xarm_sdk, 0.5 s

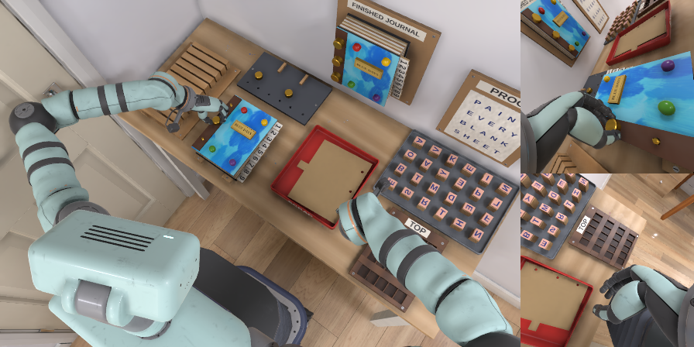R 394 -160 162, 29 64 -71, -28 -65 -71, 20, tips 13 23 104, 20 56 105, 5 56 105. L 484 280 63, -1 1 -100, -75 66 2, 16, tips 13 -25 104, 20 -54 105, 5 -55 105. Base. Camera 163 -223 1029, 24 29 -92, 54 -83 -12
right.set_servo_cartesian([393.6, -159.8, 162.0, -135.1, -0.2, -23.9])
right.set_gripper_position(212)
right.move_thumb(13.0, 23.4, 104.0)
right.move_index(19.6, 56.2, 104.9)
right.move_middle(5.4, 55.9, 105.4)
left.set_servo_cartesian([484.4, 280.3, 62.6, 179.0, 0.1, -131.4])
left.set_gripper_position(174)
left.move_thumb(13.0, -25.2, 104.2)
left.move_index(20.1, -53.9, 105.2)
left.move_middle(4.8, -54.6, 104.9)
base.move(0.0, 0.0, 0.0)

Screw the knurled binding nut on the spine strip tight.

right.set_servo_cartesian([393.8, -159.6, 162.1, -135.1, -0.3, -23.8])
right.set_gripper_position(214)
right.move_thumb(13.0, 22.6, 103.8)
right.move_index(19.6, 56.1, 104.9)
right.move_middle(5.4, 56.4, 105.2)
left.set_servo_cartesian([485.6, 279.6, 62.7, 179.8, -0.4, -193.7])
left.set_gripper_position(10)
left.move_thumb(13.9, -40.1, 99.2)
left.move_index(19.1, -46.9, 103.1)
left.move_middle(4.8, -48.7, 102.8)
base.move(-0.1, 0.0, 0.0)
